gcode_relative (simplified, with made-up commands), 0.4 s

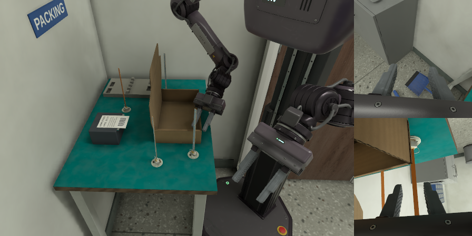R 223 -164 111, 80 32 -51, -37 93 0, 34. L 405 168 278, 77 0 -64, 0 -100 0, 50. Base. Camera 689 295 685, -48 -61 -64, -78 62 -1

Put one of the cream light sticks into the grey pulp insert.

T1 G91 G1 X11.7 Y4.8 Z-8.5 A0.0 B0.0 C0.0 S28.0
